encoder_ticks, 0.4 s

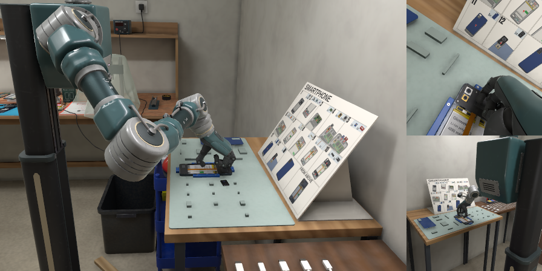R joints 40 42 -71 120 26 -77 75, 431 -42 866, -14 14 -98, 99 2 -14, 36, tips 15 10 114, 16 79 112, 6 44 74, -9 40 66, -22 40 59. Torso joints 765. Base. Camera 308 -979 1306, 9 94 -33, 100 -8 2
2502,2530,1243,3416,2341,1177,2904,36,15,10,114,16,79,112,6,44,74,-9,40,66,-22,40,59,765,0,0,2048

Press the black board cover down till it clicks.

2501,2528,1241,3412,2358,1171,2900,37,15,13,112,15,81,113,6,44,74,-9,40,66,-22,40,59,764,0,0,2048
